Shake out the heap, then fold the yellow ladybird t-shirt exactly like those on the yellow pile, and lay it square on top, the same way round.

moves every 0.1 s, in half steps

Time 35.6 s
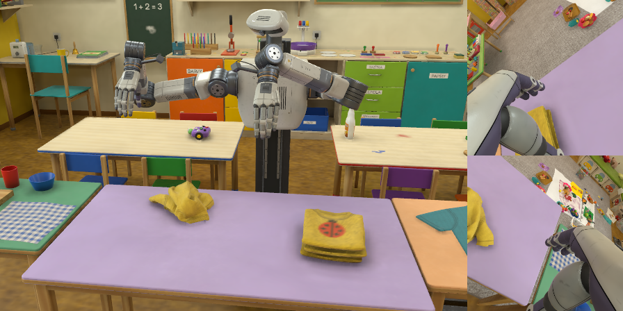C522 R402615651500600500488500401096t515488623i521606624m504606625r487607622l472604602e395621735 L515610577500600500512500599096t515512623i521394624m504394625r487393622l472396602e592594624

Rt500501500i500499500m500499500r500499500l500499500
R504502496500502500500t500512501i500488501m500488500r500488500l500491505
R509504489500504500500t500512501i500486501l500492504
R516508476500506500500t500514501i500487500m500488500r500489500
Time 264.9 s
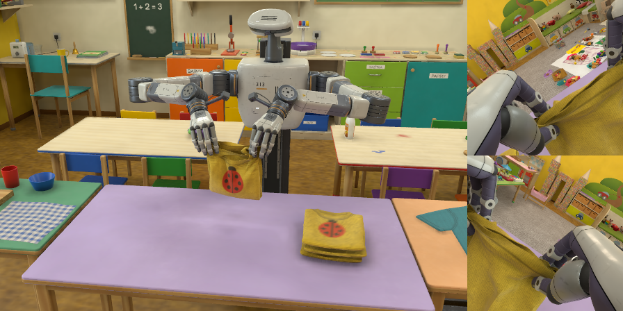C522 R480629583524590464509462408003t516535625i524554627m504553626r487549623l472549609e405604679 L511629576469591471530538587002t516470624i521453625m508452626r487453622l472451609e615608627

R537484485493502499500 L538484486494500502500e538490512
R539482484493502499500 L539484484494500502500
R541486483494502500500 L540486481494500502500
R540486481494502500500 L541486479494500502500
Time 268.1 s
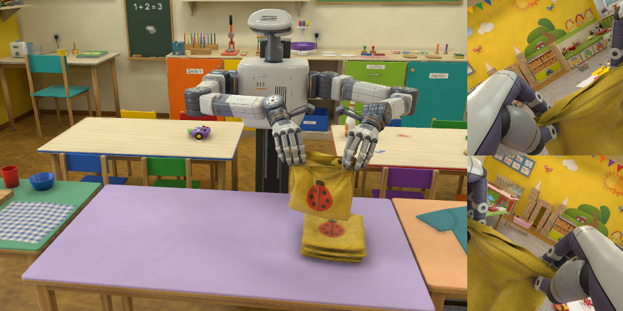C522 R542622541521580444500442418003t516536625i524554627m504553627r487549623l472549609e464605637 L573622533461580454528557577002t516470624i521452625m508452626r487453622l472451609e644606642

R520504476 L521504474
R519504479 L519504477
R516504480 L516504480
R512504482 L513504484
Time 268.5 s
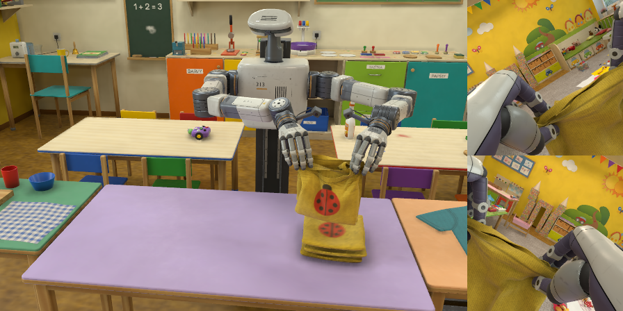C522 R546622536520580443500442419003t516536625i524554627m504553627r487549623l472549609e471605637 L577623528461580454529557577002t516470624i521452625m508452626r487453622l472451609e642607641

R511504485500502500500 L511504485500502500500
R510502487 L509502485
R507502491 L506502489
R504500494 L506500493
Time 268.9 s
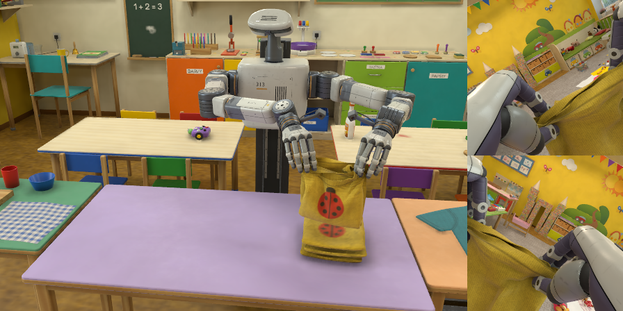C522 R548623533520580443499442418003t516536625i524554627m504553627r487549623l472549609e476605636 L578623526461580455529557576002t516470624i521452625m508452626r487453622l472451609e640609639

R503500497
L502500499
hold
hold
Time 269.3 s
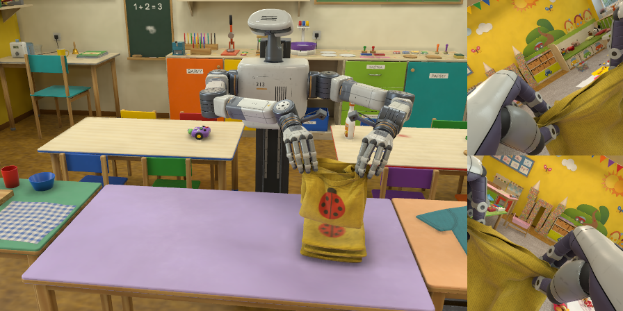C522 R548623533520580443499442419003t516536625i524554627m504553627r487549623l472549609e477605636 L579623525461580455529557576002t516470624i521452625m508452626r487453622l472451609e639609639

hold
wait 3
R500500496497500499500 L500500496498500501500
R500500489496500500500 L500500489494498502500
R500502480491500499500 L500502478493496503500
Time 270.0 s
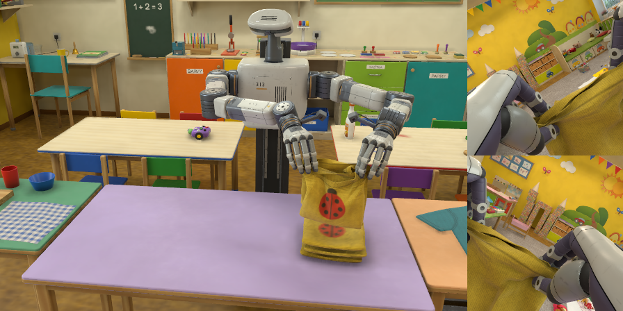C522 R548623531520578441499440420003t516536625i524554627m504553627r487549623l472549609e477606636 L579623524460579453528559575002t516470623i521452625m508452626r487453622l472452609e639609639

R499504472489500500500 L499504472488496503500
R498506470487498501500 L498504470488496503500
R498506470487498499500 L499506472489496505500
R497506473487498499500m501488494 L497504473489496505500
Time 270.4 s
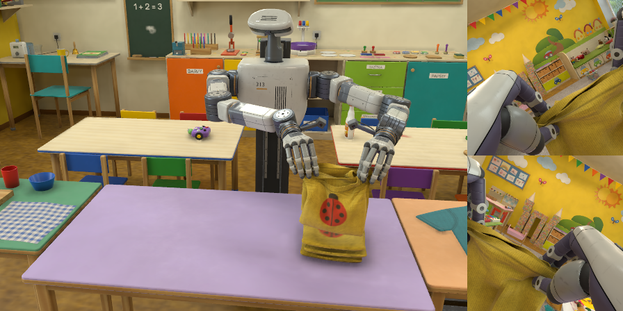C522 R548624525521573435500434425003t516536625i524554627m504554627r487549623l472549609e481608636 L579624518460574446525566571002t516469623i521452625m508452626r487453622l472452609e635613636

R498506475488498498500 L498508475488496503500
R495508474489498500500 L498510475488496503500
R496512476489498500500 L498512475489496505500
R497516477489498500500 L497516477489496505500
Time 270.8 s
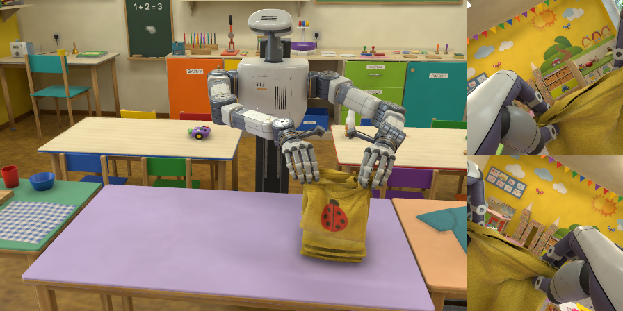C522 R547626520522568430501428430003t516536624i524554627m504554627r487549623l472549609e486611637 L578626512459568439521572567002t516469623i521452625m508452626r487453622l472452609e630618634

R495520478489498500500 L498520479490496502500
R496522480489498500500 L496524480490496502500
R495526483491498499500 L494526481493496503500
R496522486493498499500 L496524486494498502500
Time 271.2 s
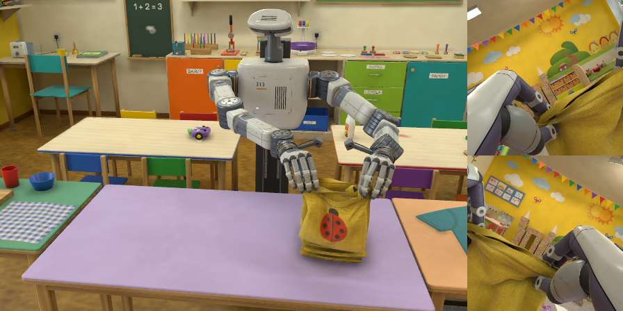C522 R546631516523564426502424435003t516536624i524554627m504554627r487549623l472549609e492615638 L577631508460564435518576563002t516469623i521452625m508452626r487453622l472452609e624626633

R498514490495498498500 L499514492
R498508496 L498508496496500502500
hold
hold
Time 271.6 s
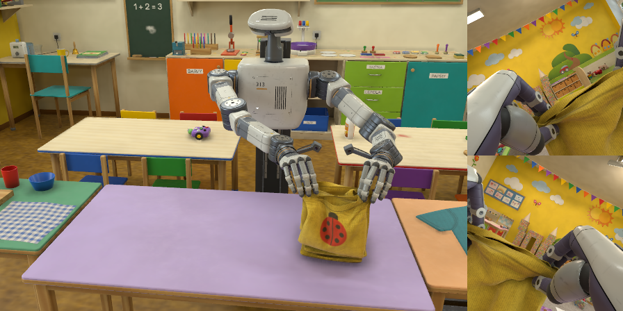C522 R546632515524562426502423436003t516536624i524554627m504554627r487549623l472549609e495617639 L577632507459562433518577561002t516469623i521452625m508452626r487453622l472452609e621629632

L500498500
hold
hold
hold
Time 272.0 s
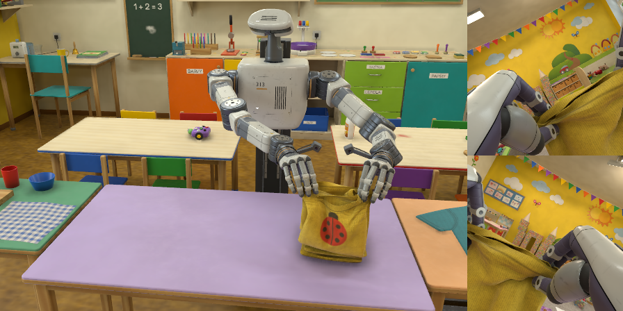C522 R546632515524562425502423436003t516536624i524554627m504554627r487549623l472549609e495617639 L577632507459562433518577561002t516469623i521452625m508452626r487453622l472452609e621629632

hold
hold
hold
hold
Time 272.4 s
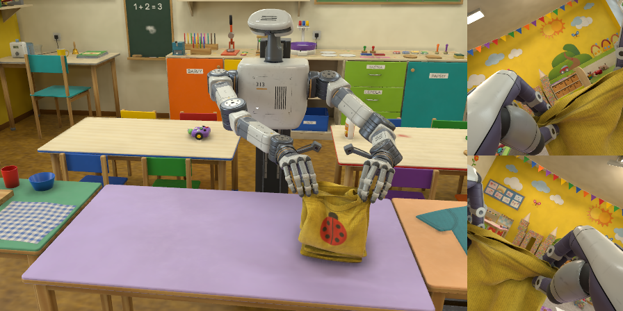C522 R546632515524562425502423436003t516536624i524554627m504554627r487549623l472549609e495617639 L577632507459562433518577561002t516469623i521452625m508452626r487453622l472452609e621629632

hold
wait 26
R500502500 L500502500
R500506500 L500506500
R501510502 L500512500
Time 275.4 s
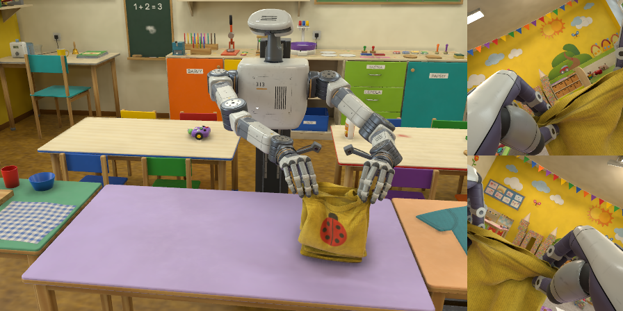C522 R546633515524562426502423436003t516536624i524554627m504554627r487549623l472549609e495617639 L577633507459562433518577561002t516469623i521452625m508452626r487453622l472452609e621630632

R501514502 L503514501
R500518500 L503518501
R503520501 L503520501
R503522503 L503522503
